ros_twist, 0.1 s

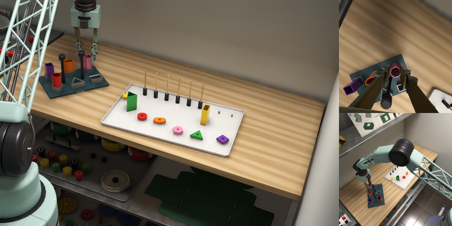R 923 300 935, 0 0 -100, 39 -92 0, 33. Base. Camera -692 -731 1987, 76 29 -57, 40 -91 7

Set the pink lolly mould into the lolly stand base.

twist: {linear: {x: 0.000, y: 0.000, z: -0.013}, angular: {x: 0.00, y: 0.00, z: 0.00}}
gripper: {position: 0.000}
cmd_vel: {linear: {x: 0.000, y: 0.000}, angular: {z: 0.00}}
